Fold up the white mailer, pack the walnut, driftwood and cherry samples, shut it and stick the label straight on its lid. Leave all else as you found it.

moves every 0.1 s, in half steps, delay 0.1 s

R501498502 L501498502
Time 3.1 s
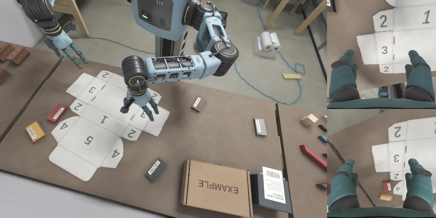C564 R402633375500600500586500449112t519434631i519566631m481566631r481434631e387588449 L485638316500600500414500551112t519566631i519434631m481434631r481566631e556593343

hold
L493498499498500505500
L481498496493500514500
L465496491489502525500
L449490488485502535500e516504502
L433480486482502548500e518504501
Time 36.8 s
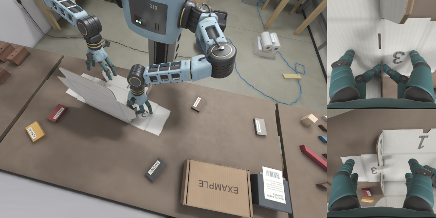C564 R430653373493598484590500457112t519434631i519566631m481566631r481435632e377589431 L477669329492598484590501457112t518568630i519434631m481494629r481508629e555592339

hold
hold
hold
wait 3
R498502496
hold
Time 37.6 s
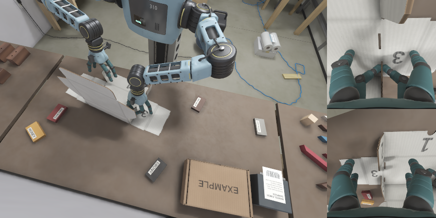C564 R430655374492598484590500457112t519434631i519566631m481566631r481435632e376590431 L477669329492598484590501457112t518568630i519434631m481494629r481508629e555592339

hold
hold
Rt500503500i500498500m500498500r500500499
Rt500510501i500495501m500495501r500504501
Rt500524504i500482505m500485504r500514504
Rt500533504i500482505m500485504r500515504
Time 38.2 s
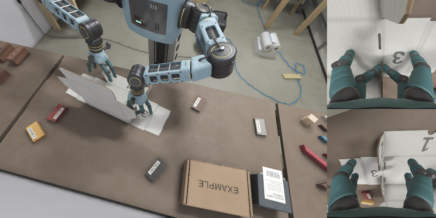C564 R430655373492598484590500457099t519445633i519560633m481561632r481439633e376590431 L477669329492598484590501457112t518568630i519434631m481494629r481508629e555592339

Rt500532501i500482504m500486503r500513503
Rt500532496i500481502m500490501r500509501
Rt500529494i500481501m500493500r500507500
Rt500521495i500481500m500494500r500506500
Ri500482498m500494499r500506499
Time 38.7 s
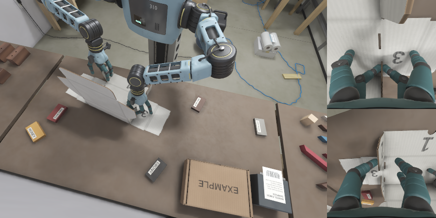C564 R430655373492598484590500457023t519493630i519532637m481545635r481454635e376590431 L477669329492598484590501457112t518568630i519434631m481494629r481508629e555592339

Rt500504498i500482497m500494499r500506499
Ri500482496m500495499r500505499
Ri500485496m500494499r500506499
Ri500489496m500494499r500506499
Rt500501499i500488495m500495498r500506498
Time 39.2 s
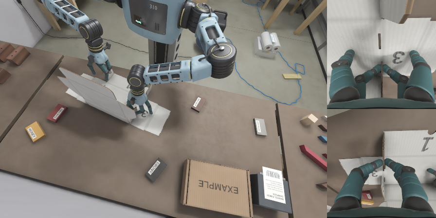C564 R430655373492598484590500457000t519496629i519512633m481536634r481463634e376590431 L477669329492598484590501457112t518568630i519434631m481494629r481508629e555592339

R498500496t500503499i500486494m500495498r500505498
R494498487t500505498i500484493m500495498r500505498
R490496478t500507498i500484493
R489496474t500509497i500484493r500503499
R489496474t500511496
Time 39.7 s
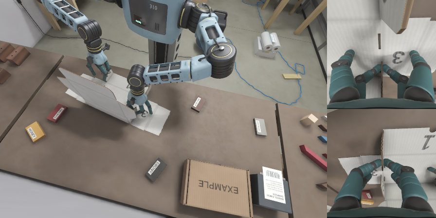C564 R428655371492599485590500457000t519496630i519510632m481530631r481469631e377590430 L477669329492598484590501457112t518568630i519434631m481494629r481508629e555592339

R490498478
R490500478
R491500480
R491502480
R491504480
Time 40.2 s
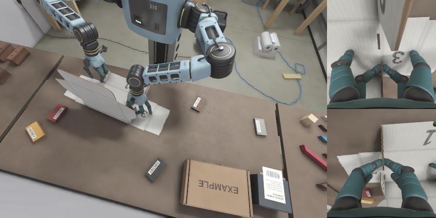C564 R426654366493599485590500457000t519497630i519511633m481530631r481470631e377590428 L477669328492598483591500458112t519567631i519433631m481494629r481508629e554592339

R491504480
R491506480
R493508479
R491510480
R492510482500500500500t500500499
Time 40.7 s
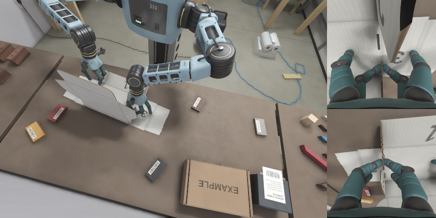C564 R425655363493599485590500457000t519497629i519511633m481530631r481470631e378591427 L477669328492598483591500458112t519567631i519433631m481494629r481508629e554592339

R492512482502500499500t500500498
R492514482504500498500t500501497
R491516480505502498500t500505496
R491520480507500497500t500509496
R491522480509500496500t500510496
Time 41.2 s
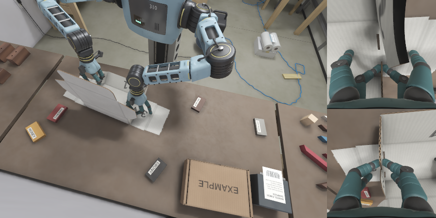C564 R423656359495599489590500457000t519493628i519507631m481530631r481470631e379592424 L477669328492598483591500458112t519567631i519433631m481494629r481508629e554592339

R491528480511500495500
R491534480513500494500
R494542481513500494500
R497548484509500496500
R501552488505500498500
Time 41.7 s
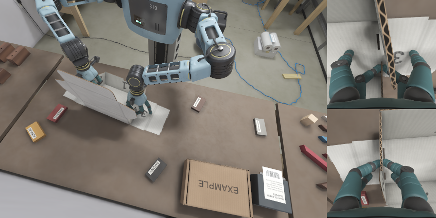C564 R421661354500600498590499457000t518494628i519508631m481530631r481470631e382595419 L477669328492598484591500458112t519567631i519433631m481494629r481508629e554592339

R508554492 Lm500506496r500491496
R510550498501500502500 L502512499507502497500m500510494r500487494
L502506495525502487500m500514492r500486493
R506520504 L499498492543502479500m500515492r500485493
L498490490554500474500r500485492
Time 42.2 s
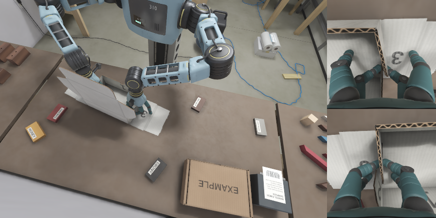C564 R422668353500600500590500457000t518494628i519508631m481530631r481470631e383598417 L477669328498600495590499457112t518566631i519432631m481494628r481508629e551593338

L494486492551500477500
L496490495535500485500
hold
hold
hold
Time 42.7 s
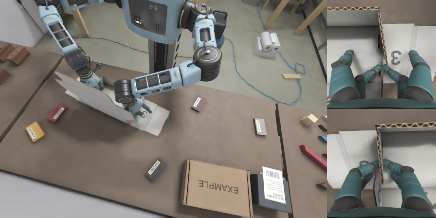C564 R422668353500600500590500457000t518494628i519508631m481530631r481470631e383598417 L477667327509598518590500457112t518566631i519433631m481494628r481508629e544595338

hold
Lt500494500i500501499m500508498r500489496
Lt500487502i500508502m500511496r500487494
Lt500469505i500518505r500486494
Lt500467502i500518504m500513494r500485492
Lt500468499i500518503m500514493
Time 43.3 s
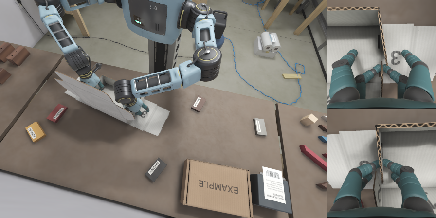C564 R422668353500600500590500457000t518494628i519508631m481530631r481470631e383598417 L477666327509598518590500457076t518538636i519447634m481494629r481508629e544595338

Lt500470495i500519502m500515492
Lt500475495i500518501
Li500518500
L501504502t500486496i500518499m500515492
Lt500485494i500518498
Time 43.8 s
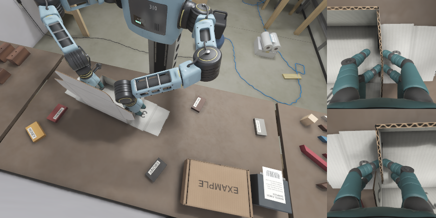C564 R422668353500600500590500457000t518494628i519508631m481530631r481470631e383598417 L477667327509598518590500457018t518506631i519472636m481494629r481508629e544595338

hold
hold
hold
Rt500507497i500489496 Lt500509502i500515495m500507497r500490496
R500508504t500502499i500496499 Lt500514503m500511495r500486494
R500506504t500499500i500501500m500501500r500499500 Lt501518503m500514493r500485492
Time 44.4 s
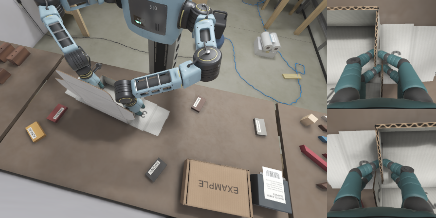C564 R422668353500600500590500457000t518494628i519508631m481530631r481470631e383598417 L477667327509598518590500457001t518502629i519485634m481494629r481508629e544595338

R500498504500500500500t500497500i500503500m500504500r500496500 Lt501509501
R500460504497500493500t500495500i500505499m500506500r500494500e492480512 Lt500497499i500506497m500515491
R499416503492498486500t500478502i500523499m500511500r500489500 Lt500491499i500504498r500485492
R496382502490498483500t501478502i500521499m500506500r500494500
R497378503489496481500t501484502i500515500m500500499r500499500
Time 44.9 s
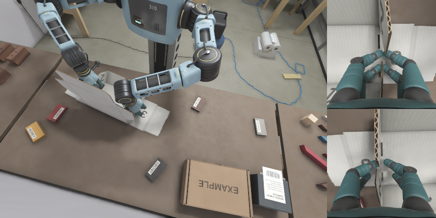C564 R422659353505600497590494458024t518481630i519521632m481537631r481463631e381593421 L477667327509598518590500457000t519509630i519496630m481494628r481508629e544595338

R497412503i500505500m500494500r500505500
Ri500501500m500492500r500508500
hold
R502498499
hold
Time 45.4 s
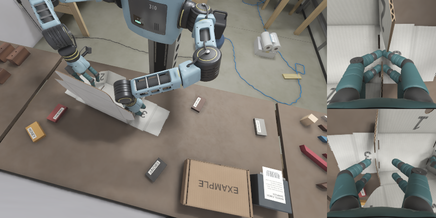C564 R422646353512599494590486459044t519470631i519530631m481531631r481468631e379590424 L477667327509598518590500457000t519508631i519495630m481494628r481508629e544595338

hold
hold
hold
R503500503
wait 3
Rr500508500
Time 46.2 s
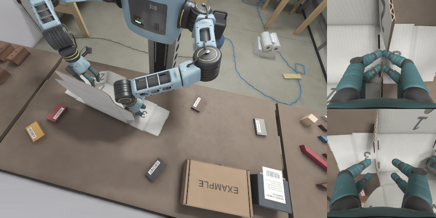C564 R422646353512599494590487459044t519470631i519530631m481531631r481469631e379590424 L477667327509598518590500457000t519508631i519495630m481494628r481508629e544595338

Rr500511500
Rr500517496
Rr500517495
Rr500516494
Rr500516493
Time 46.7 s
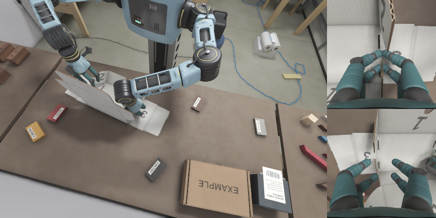C564 R422646353512599494590487459044t519470631i519530631m481531631r481489627e379590424 L477667327509598518590500457000t519508631i519495630m481494628r481508629e544595338

Rr500515492
Rr500514491
Rr500513491
Rr500513490
Rr500512489
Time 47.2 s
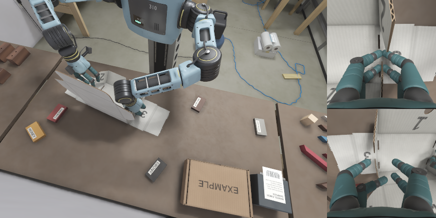C564 R422646353512599494590487459044t519470631i519530631m481531631r481510615e379590424 L477667327509598518590500457000t519508631i519495630m481494628r481508629e544595338

Rr500510489
Rr500507491
Rr500504492
R478500510497500493500r500503493 L503504501501500508500
R437504526491500480500r500502494 L504504500501498522500
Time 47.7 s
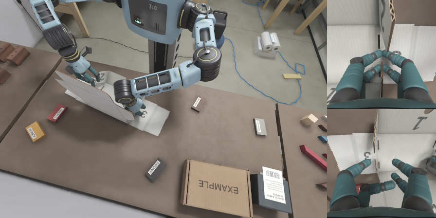C564 R421646354513599493590486460044t519470631i519530631m481531631r481520602e379591425 L477667327508598518590501457000t519508631i519495630m481494628r481508629e544595338

R402508541485500467500r500501494 L507504501502496534500
R381510548483500462500r500501494 L505504502501494541500
R376512551482500460500r500500494 L507504501500494544500
R376512551482500460500r500500494 L507504501500494544500
R387524546482502460500r500500494 L509504500503494547500
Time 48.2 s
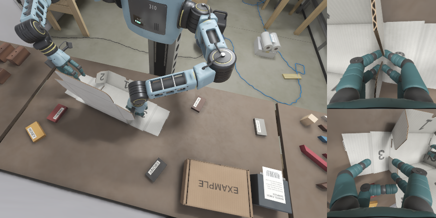C564 R398648363539590482582457463044t519470631i519530631m481530631r481522593e371598449 L477667327480596517588526460000t519508631i519495630m481493628r481507629e560598339

R406544540480500461500r500500494 L509502500509494551500
R435566527480500461500r500500494 L509502500514496551500
R465582515482500464500r500500495 L510502498518498549500
R485574507486502473500 L508502499515498539500
R497548503 L505500498509498525500
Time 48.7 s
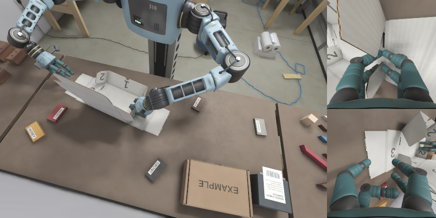C564 R385661368563572471566431470044t519470631i519530631m481530631r481522585e371605456 L478667327448582524575557466000t519508631i519495630m481491629r481506628e575605344

hold
R503504501500500500500
hold
L501502502501500502500
hold
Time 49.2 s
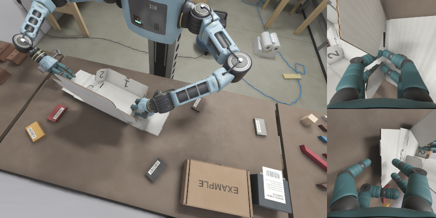C564 R385663368564571470564429471044t519470631i519530631m481530631r481521585e371607456 L478667327444579525572561467000t519508631i519495630m481491629r481506628e576606345

hold
R503498501
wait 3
R503456501506500513500 L499500503492500482500
R509416500512500527500 L495500504482502460500
R530392500519500542500 L494498505476500445500
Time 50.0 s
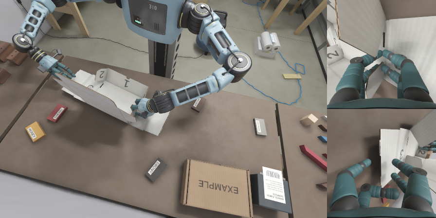C564 R385660367561574472567432470044t519470631i519530631m481530631r481521585e371604457 L478667327449583523575556466000t519508631i519495630m481491629r481506628e573604344

R556394497524500553500e499446478 L493498503474500442500e451472478
R584408493525500557500e500462480 L495498502476500445500e412454474
R604424489526500558500e508446429 L496498502482500449500
R618448480525500552500 L496498500493502455500
R626468472524500549500 L496498500506502460500
